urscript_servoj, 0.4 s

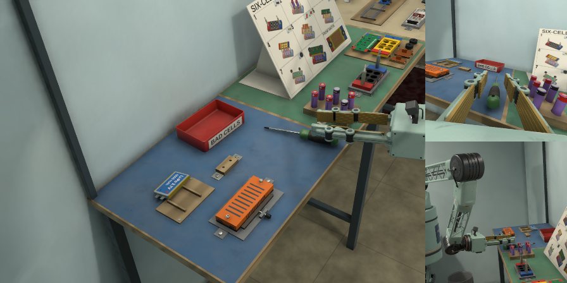R joints 58 79 137 -73 -95 -34, 570 -255 62, 96 27 -10, 27 -96 -1, 50. Torso joints 220. Base. Camera 186 601 771, 52 -58 -63, -78 -61 -8
servoj([1.0126, 1.3843, 2.3847, -1.2766, -1.6531, -0.5942])
rq_move(182)
set_torso([0.220])
set_base([0.000, 0.000, 0.0000])

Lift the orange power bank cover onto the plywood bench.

servoj([0.9598, 1.2877, 2.3465, -1.4336, -1.4728, -0.4492])
rq_move(153)
set_base([0.000, 0.000, 0.0001])
